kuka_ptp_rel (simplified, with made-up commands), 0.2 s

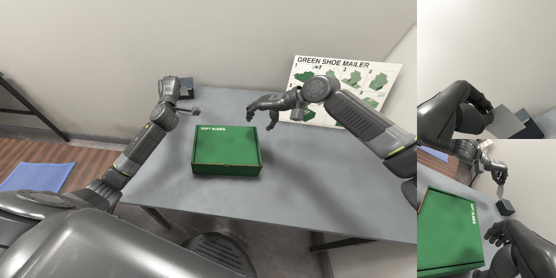R joints 74 23 -73 77 92 -59 -30, 536 5 172, 2 8 -100, 24 97 8, 60, tips 15 9 124, 21 85 125, 4 84 125, -12 85 121, -27 87 109. L joints 15 29 -11 105 -32 -45 58, 591 365 201, 73 29 -62, -57 -23 -79, 0, tips 16 -42 124, 22 -52 126, 4 -52 125, -12 -49 120, -28 -49 109. Torso joints 320. Base. Head 20 51. Camera 74 28 624, 57 22 -79, 35 -94 -1

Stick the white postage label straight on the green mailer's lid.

R: PTP_REL {A1 0.10, A2 0.00, A3 0.02, A4 0.04, A5 0.02, A6 -0.07, A7 0.07}
L: PTP_REL {A1 -4.26, A2 3.81, A3 0.27, A4 10.87, A5 8.12, A6 -7.72, A7 -4.53}
SET_torso({t1 -0.9})
